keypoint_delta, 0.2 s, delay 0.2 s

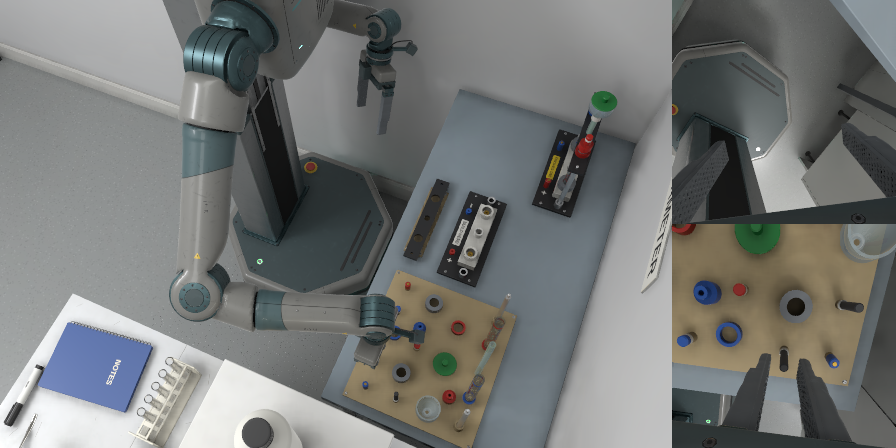R 2 1468 406, 0 100 0, -41 0 -91, 30. L 5 1472 1059, -13 92 -36, 38 -29 -88, 128. Base. Camera 2309, -5 89 45, 100 6 0

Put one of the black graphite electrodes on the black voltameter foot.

R500517500500499500500499500 L500500500500500500500500500 B500500500
